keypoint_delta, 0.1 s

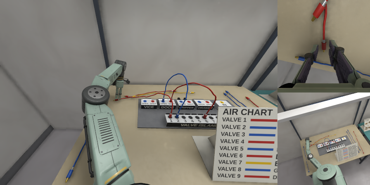R -172 466 628, -19 98 -8, 37 0 -93, 29. Base. Camera 515, 0 57 82, 100 0 0

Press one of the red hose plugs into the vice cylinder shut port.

R501519500502500495498500505 B500500500
